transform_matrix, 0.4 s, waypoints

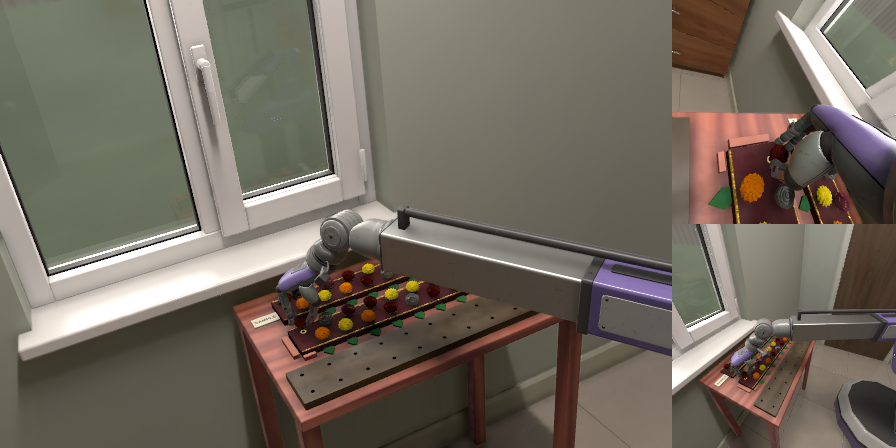R 658 668 49, 0 0 -100, 52 86 0, 20, tips 15 30 122, 24 64 123, 6 64 123, -8 28 65, -17 31 57. Camera -427 711 804, 88 -11 -46, -19 -97 -12
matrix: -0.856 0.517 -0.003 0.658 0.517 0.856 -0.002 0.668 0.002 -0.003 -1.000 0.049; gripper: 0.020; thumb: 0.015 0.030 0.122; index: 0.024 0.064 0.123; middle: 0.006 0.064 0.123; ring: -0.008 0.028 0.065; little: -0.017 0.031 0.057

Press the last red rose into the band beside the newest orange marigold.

matrix: -0.862 0.506 0.001 0.658 0.506 0.862 0.005 0.666 0.001 0.005 -1.000 0.047; gripper: 0.005; thumb: 0.018 0.056 0.111; index: 0.022 0.049 0.119; middle: 0.005 0.051 0.118; ring: -0.008 0.028 0.063; little: -0.016 0.030 0.058
